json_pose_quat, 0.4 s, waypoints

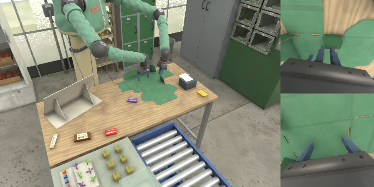R 665 -53 39, 0 0 -100, -43 -90 0, 92. L 797 26 84, -10 -13 -99, 74 -67 1, 19. Base. Camera 1424 -1439 1135, -39 67 -63, 87 50 0
{"right": {"position": [0.665, -0.053, 0.039], "rotation": [0.001, 0.975, -0.222, 0.000], "gripper": 0.092}, "left": {"position": [0.797, 0.026, 0.084], "rotation": [0.039, 0.912, 0.401, -0.071], "gripper": 0.019}, "base": [0.000, 0.000, 0.000]}

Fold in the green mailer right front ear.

{"right": {"position": [0.598, -0.091, 0.109], "rotation": [-0.017, 0.999, 0.014, 0.028], "gripper": 0.053}, "left": {"position": [0.750, 0.034, 0.102], "rotation": [0.006, 0.990, 0.137, -0.012], "gripper": 0.047}}
